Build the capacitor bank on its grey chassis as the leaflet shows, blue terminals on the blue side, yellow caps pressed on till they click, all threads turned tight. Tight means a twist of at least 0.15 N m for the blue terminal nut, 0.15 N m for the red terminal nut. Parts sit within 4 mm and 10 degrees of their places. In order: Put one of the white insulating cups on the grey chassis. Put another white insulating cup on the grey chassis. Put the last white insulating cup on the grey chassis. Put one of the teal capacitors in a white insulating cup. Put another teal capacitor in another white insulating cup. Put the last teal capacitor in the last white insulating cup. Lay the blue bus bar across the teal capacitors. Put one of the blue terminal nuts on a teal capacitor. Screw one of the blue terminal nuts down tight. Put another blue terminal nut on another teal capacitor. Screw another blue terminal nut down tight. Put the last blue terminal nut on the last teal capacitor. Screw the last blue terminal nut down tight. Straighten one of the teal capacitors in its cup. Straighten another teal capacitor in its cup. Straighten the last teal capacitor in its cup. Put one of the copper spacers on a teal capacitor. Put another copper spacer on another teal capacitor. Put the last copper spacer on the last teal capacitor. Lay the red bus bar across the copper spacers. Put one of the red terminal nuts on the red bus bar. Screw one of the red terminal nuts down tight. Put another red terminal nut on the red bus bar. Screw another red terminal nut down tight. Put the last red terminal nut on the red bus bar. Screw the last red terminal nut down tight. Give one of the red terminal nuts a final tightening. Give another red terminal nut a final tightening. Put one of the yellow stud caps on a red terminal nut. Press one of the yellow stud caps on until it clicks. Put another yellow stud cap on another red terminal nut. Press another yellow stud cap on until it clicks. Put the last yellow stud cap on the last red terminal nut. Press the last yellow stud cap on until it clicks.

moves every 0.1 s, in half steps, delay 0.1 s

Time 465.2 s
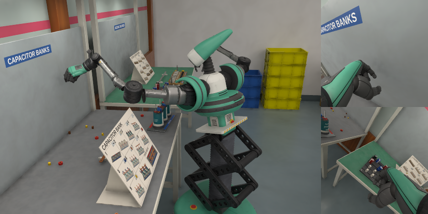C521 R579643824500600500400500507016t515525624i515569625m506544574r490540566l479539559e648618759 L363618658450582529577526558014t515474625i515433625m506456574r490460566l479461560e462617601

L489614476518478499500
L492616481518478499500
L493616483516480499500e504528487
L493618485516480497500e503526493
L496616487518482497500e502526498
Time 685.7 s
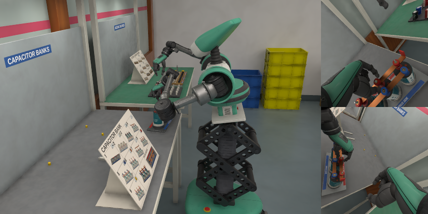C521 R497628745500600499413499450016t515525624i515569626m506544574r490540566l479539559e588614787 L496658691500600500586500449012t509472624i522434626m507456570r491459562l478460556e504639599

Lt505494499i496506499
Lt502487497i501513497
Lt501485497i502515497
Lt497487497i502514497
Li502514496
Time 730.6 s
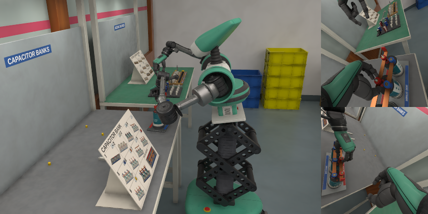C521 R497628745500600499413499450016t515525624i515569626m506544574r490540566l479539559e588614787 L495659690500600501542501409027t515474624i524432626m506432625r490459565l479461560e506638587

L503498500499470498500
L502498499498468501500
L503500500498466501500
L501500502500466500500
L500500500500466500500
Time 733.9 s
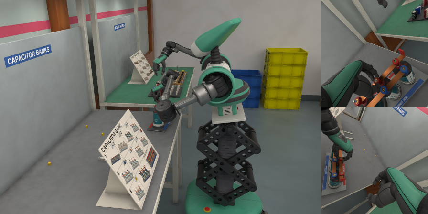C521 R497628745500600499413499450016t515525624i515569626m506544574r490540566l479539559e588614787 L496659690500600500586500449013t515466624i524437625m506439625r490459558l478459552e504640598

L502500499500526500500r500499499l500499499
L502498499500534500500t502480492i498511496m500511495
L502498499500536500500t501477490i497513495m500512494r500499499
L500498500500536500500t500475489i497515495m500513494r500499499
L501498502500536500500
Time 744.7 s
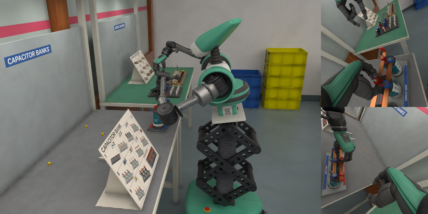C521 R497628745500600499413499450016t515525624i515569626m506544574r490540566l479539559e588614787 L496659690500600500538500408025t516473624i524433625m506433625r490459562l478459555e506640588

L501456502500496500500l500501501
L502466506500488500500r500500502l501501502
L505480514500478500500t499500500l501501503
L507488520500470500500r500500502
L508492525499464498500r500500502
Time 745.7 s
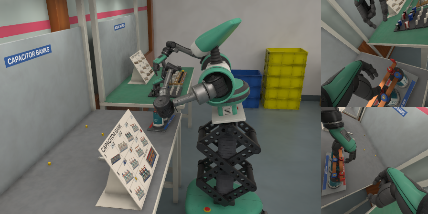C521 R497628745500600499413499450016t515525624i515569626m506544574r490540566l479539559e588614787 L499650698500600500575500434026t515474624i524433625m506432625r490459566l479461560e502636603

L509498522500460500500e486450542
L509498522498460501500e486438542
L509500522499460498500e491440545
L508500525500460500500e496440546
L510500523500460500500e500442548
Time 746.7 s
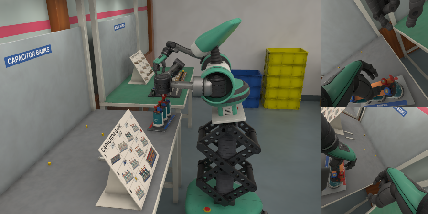C521 R497628745500600499413499450016t515525624i515569626m506544574r490540566l479539559e588614787 L503651710500600500600500499026t515474624i524433625m506432625r490459566l479461560e501611627

L505504512500484500500e510488523
hold
L501498502500498500500
hold
hold
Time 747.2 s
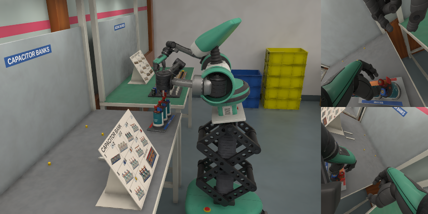C521 R497628745500600499413499450016t515525624i515569626m506544574r490540566l479539559e588614787 L504652712500600500600500509026t515474624i524433625m506432625r490459566l479461560e503608633

L500516500e500492500
L498530501e499488496
L497536500500498500500e500494500
L499532498
L500520500
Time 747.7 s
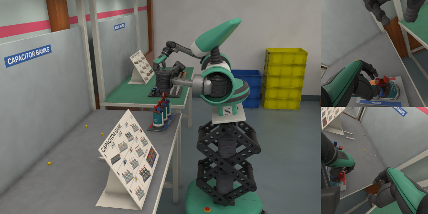C521 R497628745500600499413499450016t515525624i515569626m506544574r490540566l479539559e588614787 L503657713500600500600500510026t515474624i524433625m506432625r490459566l479461560e503607633

hold
hold
Lt500497500i500502500m500502500
Lt500495500i500505500m500505500
hold
Lt500496500i499500500m500505500
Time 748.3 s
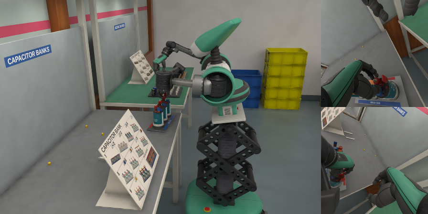C521 R497628745500600499413499450016t515525624i515569626m506544574r490540566l479539559e588614787 L503659713500600500600500510020t515470624i524435626m506435625r490459566l479461560e503608633

Lt500496500i500499500m500499500
Lt499496500i500499500
Lt500497499i500503499m500504499
Lt501488496i499509498m500510497r500500498l500500498
Lt502482493i498511497m500513495r500500497l501500497
Lr500500497
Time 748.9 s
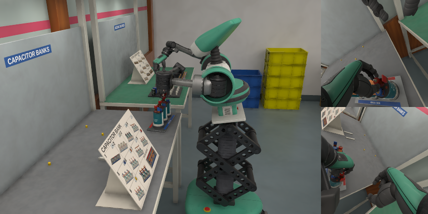C521 R497628745500600499413499450016t515525624i515569626m506544574r490540566l479539559e588614787 L503659713500600500600500510015t515466624i524436625m506437626r490459565l478461559e503608633

Li498510497r500500497l501499497
Lr500500497
Lr500500497l500500498
Lr500500497l500500498
hold
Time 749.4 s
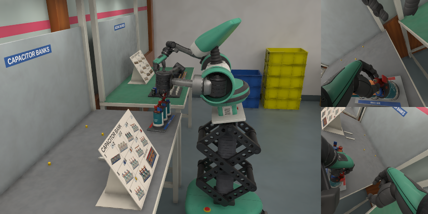C521 R497628745500600499413499450016t515525624i515569626m506544574r490540566l479539559e588614787 L503659713500600500600500510014t515466624i524437625m507437625r490460561l479460555e503608633

L503498500500502500500t502482494r500499497l500499498
L502498499502512499500
L502498499502522499500t503480493m499512495l500499498
L502498499500528500500t503478491i498512496m499513494r500499499
L501498502500530500500t501482494i499510497m499511496
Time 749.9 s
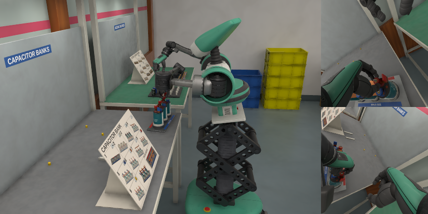C521 R497628745500600499413499450016t515525624i515569626m506544574r490540566l479539559e588614787 L503659712500600500600500497013t517465624i524437625m506438625r490459557l478459551e502608630

L501498502500530500500t500482493r500499499
L503498500501530502500r499499499
L502498499501530502500t500479492i498511496m500511495
L500498500500530500500t500481493
L500498500502530499500t500480492r500499500
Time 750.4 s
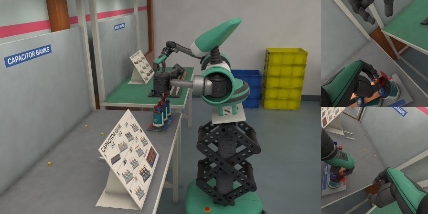C521 R497628745500600499413499450016t515525624i515569626m506544574r490540566l479539559e588614787 L503659712500600500596500474013t517465624i524437625m506438625r490457556l478458551e500607625

L503498500502530499500t499481493i498511497
L503498500500530500500t499478491i498512496m500511495
L500498500500528500500t499476489i498514495m500513494
L500498500500518500500t499474489i498515495
L503498500
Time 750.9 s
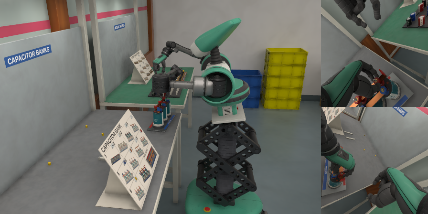C521 R497628745500600499413499450016t515525624i515569626m506544574r490540566l479539559e588614787 L503659712500600500587500450013t518465624i524437625m506439625r490457556l478458551e499608618

hold
hold
L501498502502508499500
L503498500502520499500
L502498499500530500500
L502498499500536500500t498475489
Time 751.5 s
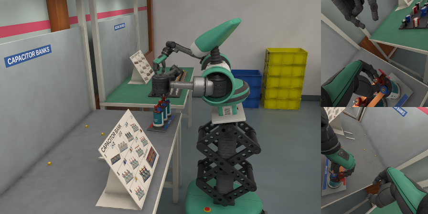C521 R497628745500600499413499450016t515525624i515569626m506544574r490540566l479539559e588614787 L503659712500600500582500442013t518465624i524437625m506439625r490457556l478458551e498609614

L501498502500528500500
L503498500502514499500
hold
L503498500500502500500t496475489
hold
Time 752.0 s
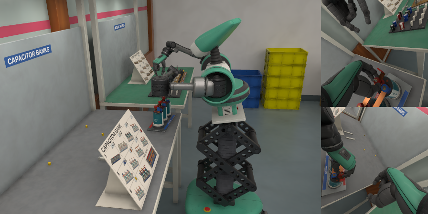C521 R497628745500600499413499450016t515525624i515569626m506544574r490540566l479539559e588614787 L503659712500600500572500430013t518465624i524437625m506439625r490457556l478458551e498609611

hold
L503498500500508500500
L503498500500520500500
L500498500502530499500
L500498500502534499500
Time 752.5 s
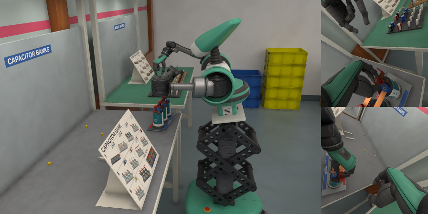C521 R497628745500600499413499450016t515525624i515569626m506544574r490540566l479539559e588614787 L503659712500600500567500426013t518465624i524437625m506439625r490457556l478458551e498610610

L502498499500528500500
L503498500500516500500
Lt495475489
hold
hold
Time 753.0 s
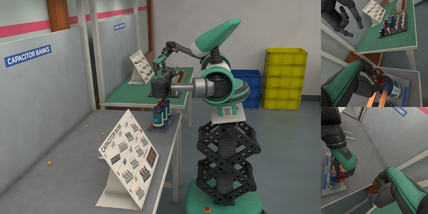C521 R497628745500600499413499450016t515525624i515569626m506544574r490540566l479539559e588614787 L502659712500600500553500415013t518465624i524436625m506439625r490457556l478458551e498611607

Lt497487496i499508498m500506498
Lt501500500i500501500m500501500
Lt500501500i500499500m500499500
L503498500t500501500i500498500m500498500
Lt499501500i500498500m500498500
Lt499502500i500498500m500498500
Lt499503499i500498499m500497499
Lt500503500i500499500m500497499
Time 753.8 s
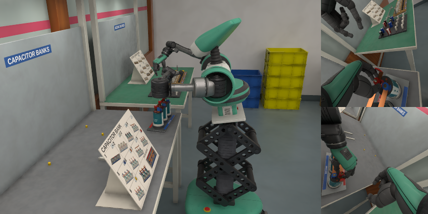C521 R497628745500600499413499450016t515525624i515569626m506544574r490540566l479539559e588614787 L503659712500600500552500415019t518468624i524433626m505435626r490457556l478458551e498611607

hold
Li500501500
Lm500501500
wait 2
Lt499501500r500502502l501501502
hold
Lr500501502l500501502
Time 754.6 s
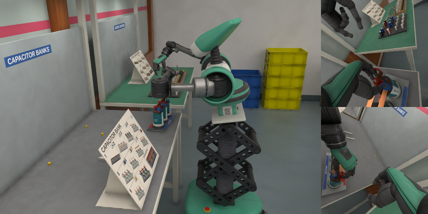C521 R497628745500600499413499450016t515525624i515569626m506544574r490540566l479539559e588614787 L503659712500600500552500415023t517472624i524433625m506434625r490458557l478459552e498611607

hold
L500486500t499502500i500499500m501499500r500501502l500500502
L500464500r500502503
L499450493500504500500t498502500r500502504
L494450478500510500500l500500502
L486460457500518500500r500500502e502482448
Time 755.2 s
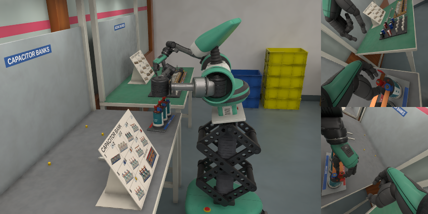C521 R497628745500600499413499450016t515525624i515569626m506544574r490540566l479539559e588614787 L503652711500600500551500414027t516474624i524432625m506433625r490461562l478460555e498608605

L477472432500528500500r500500502
L474486416500534500500l500500502
L472496410500536500500r500500502
L471500413500536500500
L473502415500538500500r500499501l501501502
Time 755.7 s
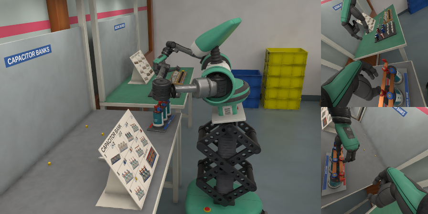C521 R497628745500600499413499450016t515525624i515569626m506544574r490540566l479539559e588614787 L498647695500600500530500405027t515474624i524432625m506433625r490461565l478460558e500608587

L473506415500536500500r500499501e529516424
L473510412500536500500e531514430
L475512423498530501500
L480516441498522501500
L488514465500514500500
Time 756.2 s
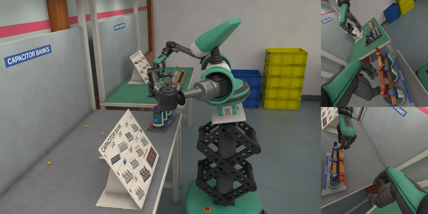C521 R497628745500600499413499450016t515525624i515569626m506544574r490540566l479539559e588614787 L491649673500600501500501400027t515474624i524432625m506433625r490460566l479461560e507613568

L495508486
hold
hold
L497510500
L494522500
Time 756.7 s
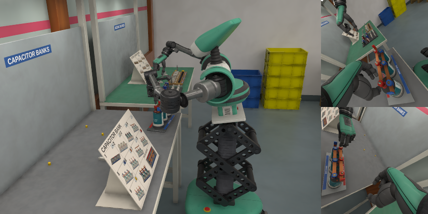C521 R497628745500600499413499450016t515525624i515569626m506544574r490540566l479539559e588614787 L489651669500600501494501400027t515474624i524432625m506433625r490460566l479461560e509615565

L494530500
L496530501
L498526501
L500522500
L500514500
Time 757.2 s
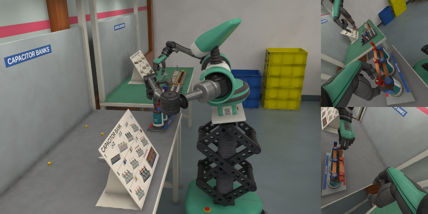C521 R497628745500600499413499450016t515525624i515569626m506544574r490540566l479539559e588614787 L488658669500600500494500400027t515474624i524432625m506433625r490460566l479461560e510618565

hold
hold
Lt500497500i499503500m500502500
Lt500495500i499505500m500504500
Li500505500
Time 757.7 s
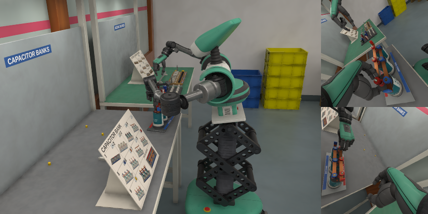C521 R497628745500600499413499450016t515525624i515569626m506544574r490540566l479539559e588614787 L488659669500600500494500400023t515472624i524434626m506435625r490460566l479461560e510618565

Lt500496500i500499500m500504500
Lt500496500i500499499m500504500
Lt500496500i500499500m500499500
Lt500496500m500499500
Lt500496499i500502500m500504499
Lt501487496i499507498m499510497r500500497l500500498
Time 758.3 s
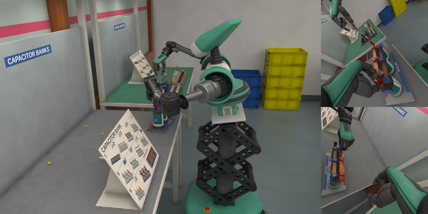C521 R497628745500600499413499450016t515525624i515569626m506544574r490540566l479539559e588614787 L488659669500600500494500400017t515466625i524433626m507436625r490460566l479461560e510618565

Lt502482493i498510497m499512495l501500497
Lr500500497
Lt502482493i499510497m500511496r500500497l501499497
Lr500500497
Lr500500497l500500498
